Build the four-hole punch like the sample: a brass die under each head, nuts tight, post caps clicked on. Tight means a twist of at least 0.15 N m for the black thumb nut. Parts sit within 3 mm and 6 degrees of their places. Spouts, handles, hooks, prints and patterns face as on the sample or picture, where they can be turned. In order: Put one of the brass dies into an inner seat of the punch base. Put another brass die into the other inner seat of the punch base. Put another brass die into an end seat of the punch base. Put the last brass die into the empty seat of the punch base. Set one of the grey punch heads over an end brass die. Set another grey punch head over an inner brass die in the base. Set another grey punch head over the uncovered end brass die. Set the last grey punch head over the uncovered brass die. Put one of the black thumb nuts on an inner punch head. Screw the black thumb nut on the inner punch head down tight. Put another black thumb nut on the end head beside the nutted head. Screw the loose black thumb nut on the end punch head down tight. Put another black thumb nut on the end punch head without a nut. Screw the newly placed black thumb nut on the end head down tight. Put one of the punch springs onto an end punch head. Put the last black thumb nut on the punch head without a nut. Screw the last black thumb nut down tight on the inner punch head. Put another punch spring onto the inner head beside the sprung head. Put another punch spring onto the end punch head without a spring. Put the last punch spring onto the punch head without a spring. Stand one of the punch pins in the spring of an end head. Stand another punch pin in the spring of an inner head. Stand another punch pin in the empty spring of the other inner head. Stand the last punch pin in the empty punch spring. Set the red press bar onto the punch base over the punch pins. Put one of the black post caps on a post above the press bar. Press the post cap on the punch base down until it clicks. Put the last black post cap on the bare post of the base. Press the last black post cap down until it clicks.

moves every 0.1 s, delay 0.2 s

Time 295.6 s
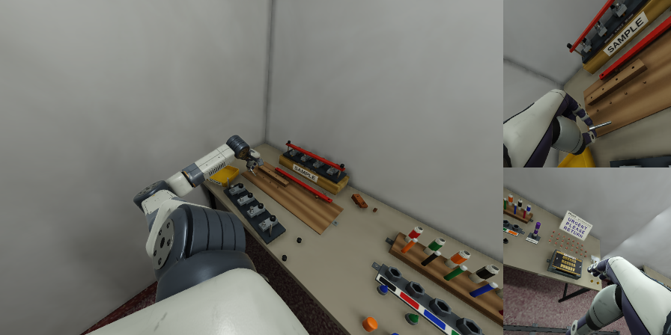C536 R614543140500600500592500539096t515488623i521606624m504606625r487607622l472604602e554558097 L500623416485596523434507426002t515465624i516442625m507455563r490458556l478459551e428593334 E567536

L496498484508515508500
L495499483509515508500
L495499483509515507500e489508480
L496500484509515507500e491510479
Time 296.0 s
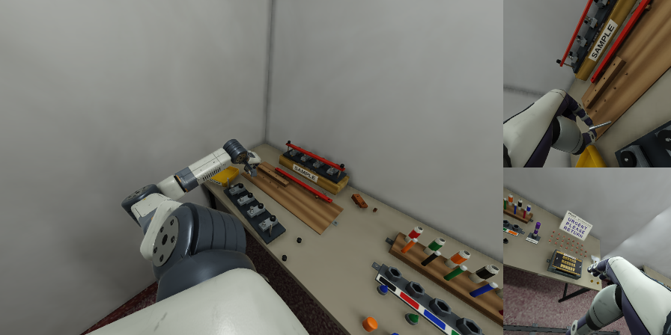C536 R614543140500600500592500539096t515488623i521606624m504606625r487607622l472604602e554558097 L498623410480591538418506443002t515465624i516442625m507455563r490458556l478459551e422593328 E567536

L496500483510515506500e490510476
L495500483510515505500t503484495r500499500l500499499e490511474
L494501483510515505500e492514471
L494501483511516505500e493514469
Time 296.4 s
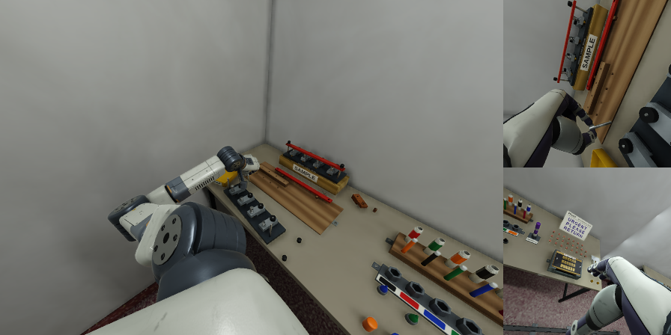C536 R614543140500600500592500539096t515488623i521606624m504606625r487607622l472604602e554559097 L496622404482582554407504462002t515465624i516442625m507455563r490458556l478459551e418597319 E567536

L494501482511516504500e493512467
L493502481511515503500e492510465
L493502480511515502500e492506465
L493502480511515502500e491502465
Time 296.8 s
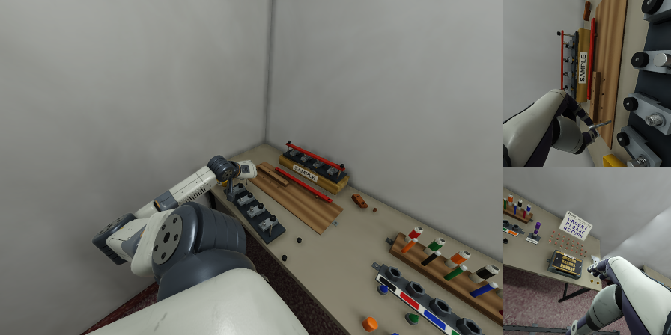C536 R614543140500600500592500539096t515488623i521606624m504606625r487607622l472604602e554558097 L494622397491572569401503484001t516465624i516442625m507455563r490457556l478458551e416603305 E567536

L493502479512516501500e491499464
L491503477512516501500e490496463
L490504476511514500500e493496463
L491505477510513499500e498500464
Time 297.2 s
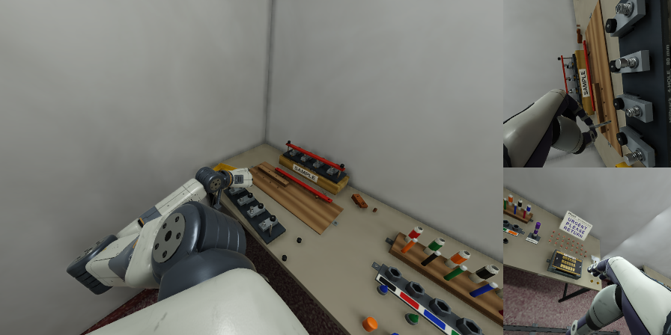C536 R614543140500600500592500539096t515488623i521606624m504606625r487607622l472604602e554559097 L492622389506559581400501507001t516465624i516442625m507455563r490457556l478458551e412603290 E567536

L493506480508510499500e503505468
L495507487505506500500e507510477
L498505493503504500500e507509487
hold
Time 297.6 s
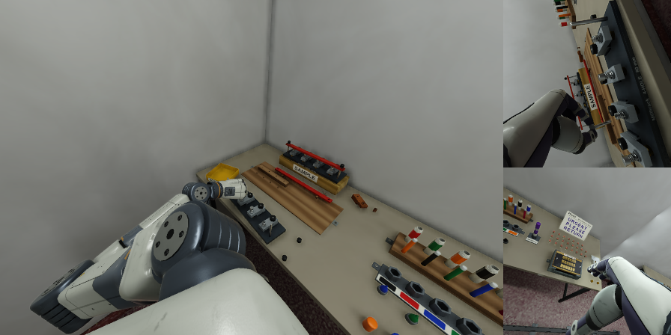C536 R614543140500600500592500539096t515488623i521606624m504606625r487607622l472604602e555558097 L489624380520548585403500522001t516465624i516442625m507455563r490457556l478458551e412604277 E567536

hold
L500500500
hold
hold
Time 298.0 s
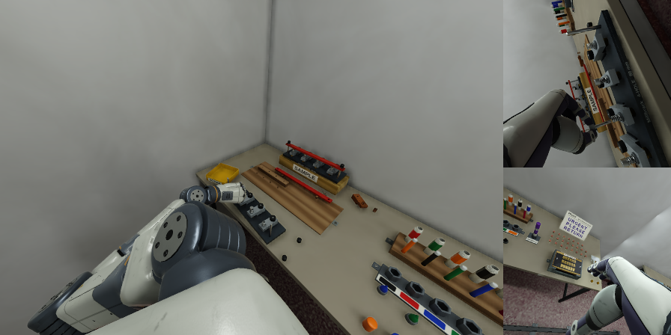C536 R614543140500600500592500539096t515488623i521606624m504606625r487607622l472604602e554558097 L488625379522547586403500525001t516465624i516442625m507455563r490457556l478458551e413605276 E567536

hold
L501501500
L501503501502500499500
L501504501
L501506500
L501506499
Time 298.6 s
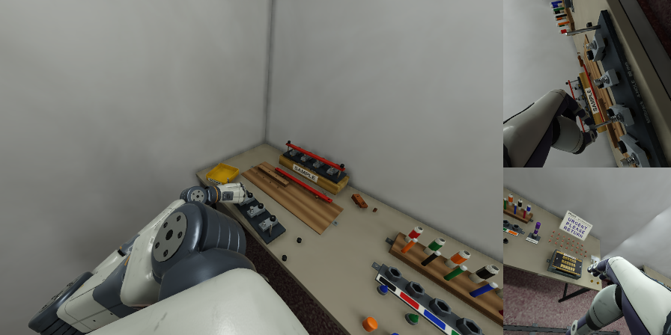C536 R614543140500600500592500539096t515488623i521606624m504606625r487607622l472604602e554558097 L488626379522545586403501525001t516465624i516442625m507455563r490457556l478458551e414607275 E567536

L500506500
L499506500
L500506500
L500506500
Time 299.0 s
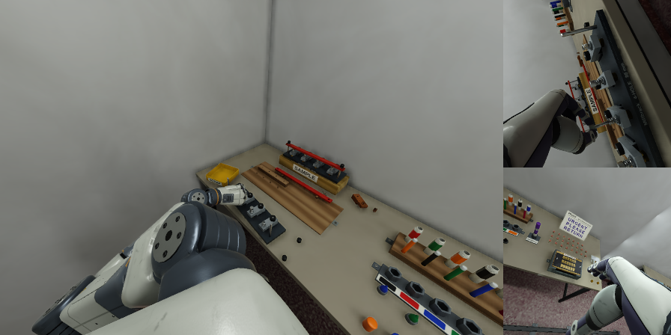C536 R614543140500600500592500539096t515488623i521606624m504606625r487607622l472604602e554558097 L489628379522545586403501525001t516465624i516442625m507455563r490457556l478458551e415608274 E567536

L500505500
L500504500
L500503500
L500503500
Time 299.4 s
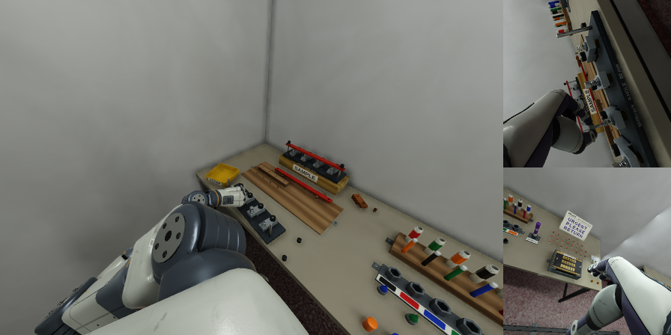C536 R614543140500600500592500539096t515488623i521606624m504606625r487607622l472604602e554558097 L489630379522545587403500525001t516465624i516442625m507455563r490457556l478458551e416609274 E567536

L500503500
L500502500
L500503500
L500505500
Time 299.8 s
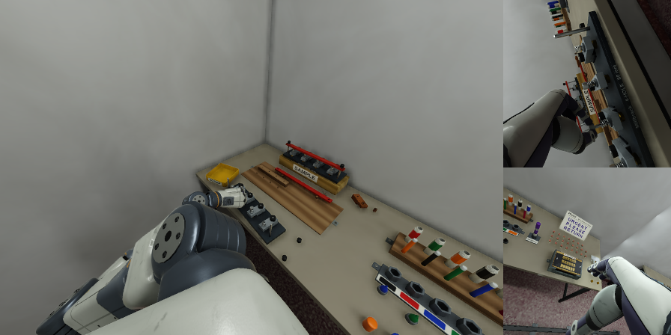C536 R614543140500600500592500539096t515488623i521606624m504606625r487607622l472604602e554558097 L489632379522545586403501525001t516465624i516442625m507455563r490457556l478458551e416609274 E567536

L500506500
L500505500
L500505500
hold
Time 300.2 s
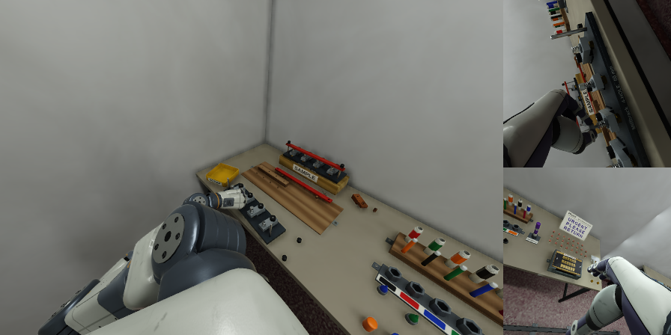C536 R614543140500600500592500539096t515488623i521606624m504606625r487607622l472604602e554558097 L489634379522545586403501525001t516465624i516442625m507455563r490457556l478458551e417610273 E567536

hold
Lt502487496i502513495
Lt501495498i501506498
Lt500501500i500499500
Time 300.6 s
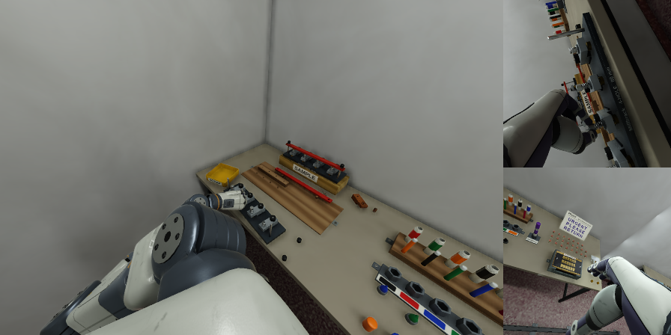C536 R614543140500600500592500539096t515488623i521606624m504606625r487607622l472604602e554558097 L489635379523545587403501525001t516465624i516442625m507455563r490457556l478458551e417610273 E567536

Lt500503500i500497500
Lt500504500i499496500
hold
Li499498500m500500502r500501502l500501501
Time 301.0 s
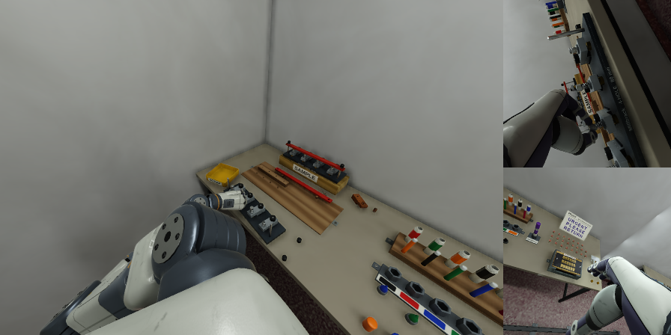C536 R614543140500600500592500539096t515488623i521606624m504606625r487607622l472604602e554558097 L489635379522545586403501525005t516467624i516439625m507455563r490457556l478458551e417610273 E567536

Lt500502500i500498500m500501505l500501503
Li500498500m500503506r500502506l501502506
Lm499501506r500501504l501501504
L500499500i499500500m499500504
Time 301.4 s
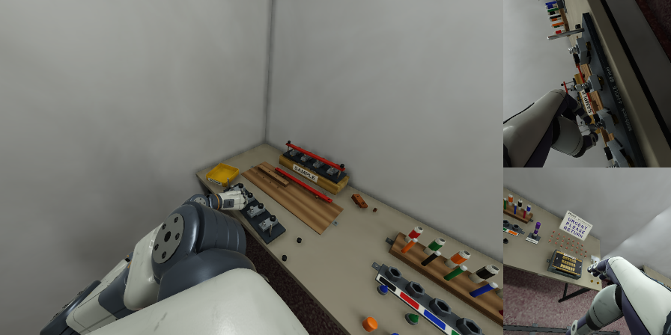C536 R614543140500600500592500539096t515488623i521606624m504606625r487607622l472604602e554558097 L489635379522545586403501525009t516470624i516436625m507456566r490458558l478459553e417610273 E567536

L500493500m500499504r500500502l500500502
L502486500t500499500i500502500m500499504r500500505l501501504
L515483503499501500500t500496499i501504499r500500504l501501503e499501515
L532483507497502501500t500499500i500501500m500500502e510513527
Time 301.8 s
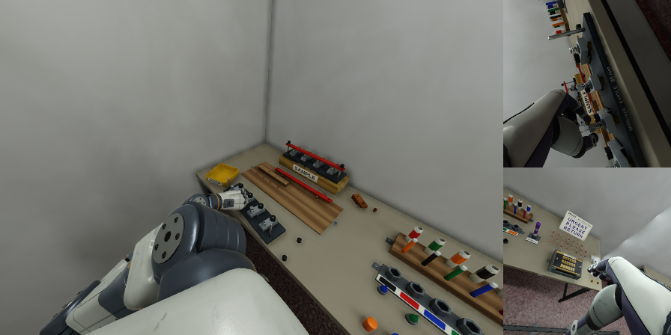C536 R614543140500600500592500539096t515488623i521606624m504606625r487607622l472604602e554558097 L489633379522545586403501525010t515471624i515435625m506457572r490459563l478460557e416609274 E567536

L545486511495504501500t500496499i500505499e515518541
L550490513494504502500t500491498i501510497m500500497r500500497l500500498e516514549
L551495513493505502500t500501501i500499500m499500500r500501500l500500501e518510554
L551495512492506502500m500500501r500500501l500500501e522506556
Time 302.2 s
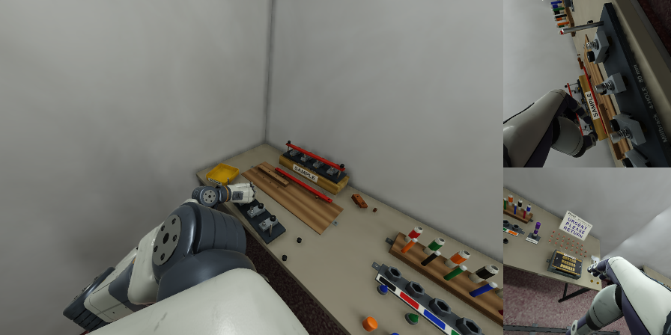C536 R614543140500600500592500539096t515488623i521606624m504606625r487607622l472604602e554558097 L503626382525549583404501529005t516468623i516439625m506457574r490459566l479461559e421614289 E567536

L550496512492506503500i499493502r500500502
L551497512491507504500
L551498512491507504500
L552498512490507504500
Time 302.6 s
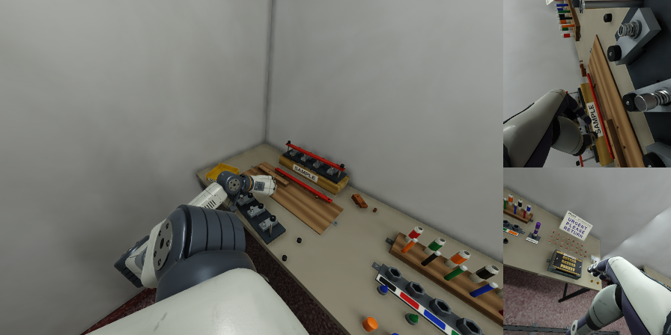C536 R614543140500600500592500539096t515488623i521606624m504606625r487607622l472604602e554558097 L524625387529559575407500536007t515469624i516437625m506456574r490460566l479461560e431616313 E567536

L551499512490507504500
L551499512491508504500e539484549
L551500512491508504500e543483545
L552501513491507505500e547482540
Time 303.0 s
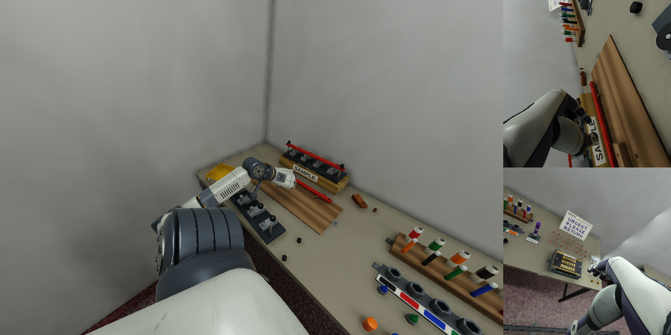C536 R614543140500600500592500539096t515488623i521606624m504606625r487607622l472604602e554558097 L546625391532571563411500545008t515469625i516437625m506456574r490460566l479461560e446610335 E567536

L551502513492507505500e551484533
L552502513493507504500e558489525
L551504512493506504500e561495516
L553506511494505503500
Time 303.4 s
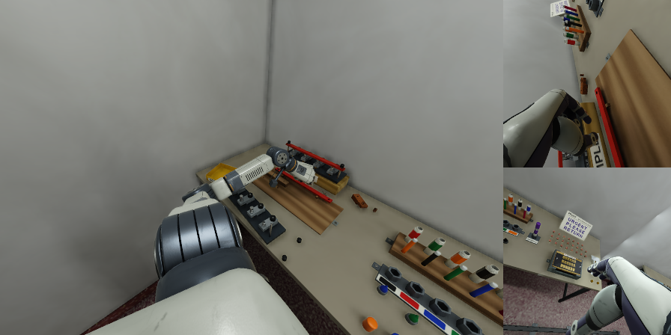C536 R614543140500600500592500539096t515488623i521606624m504606625r487607622l472604602e554558097 L567626396532580550416500554008t515469625i516437625m506456574r490460566l479461560e467603350 E567536

L548509510496504503500
L541512508497503502500
L526513505498502501500
L513512502
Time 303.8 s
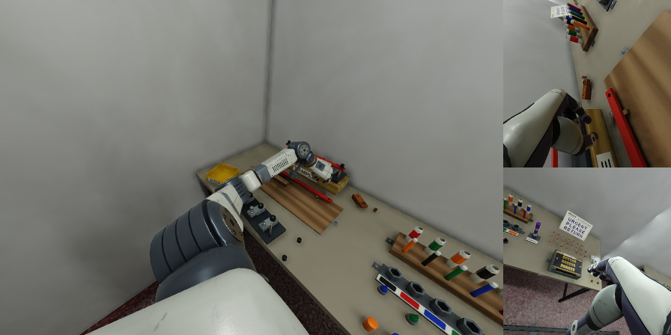C536 R614543140500600500592500539096t515488623i521606624m504606625r487607622l472604602e554558097 L587630401531586542420500560008t515469625i516437625m506456574r490460566l479461560e492601352 E567536

L504507501500501500500
hold
hold
hold
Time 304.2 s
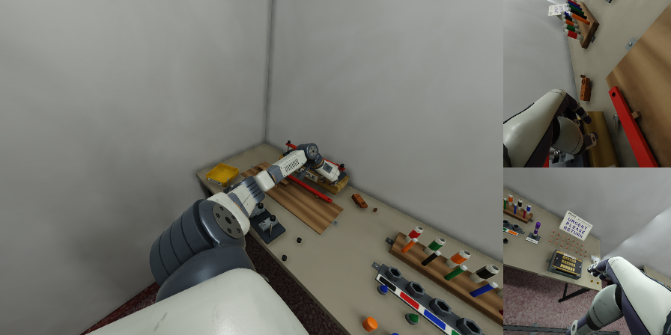C536 R614543140500600500592500539096t515488623i521606624m504606625r487607622l472604602e555558097 L592634401531587540421500561008t515469625i516437625m506456574r490460566l479461560e497601351 E567536

hold
L500500500e493491506
Le489484511
Le488481513
Le490482512
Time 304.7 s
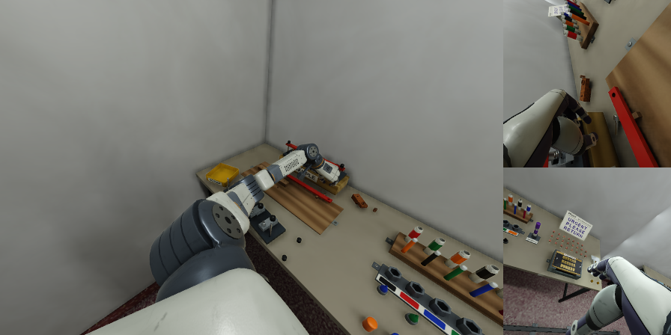C536 R614543140500600500592500539096t515488623i521606624m504606625r487607622l472604602e554558097 L593634401531586540421500561008t515469625i516437625m506456574r490460566l479461560e495598353 E567536

Le492481511
Le493481509
L500500500e494481508
Le496482508
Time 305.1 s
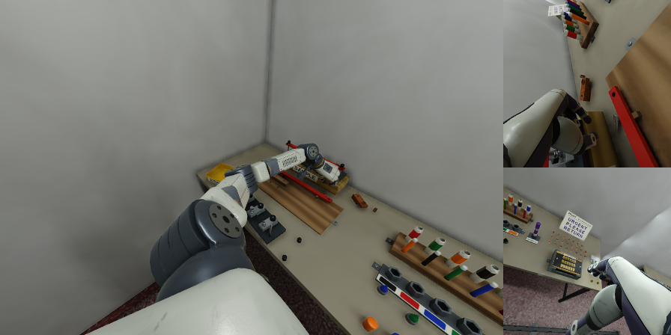C536 R614543140500600500592500539096t515488623i521606624m504606625r487607622l472604602e554558097 L592634401531586540421500561008t515469625i516437625m506456574r490460566l479461560e491590358 E567536

Le497483507
Le498482507
hold
hold
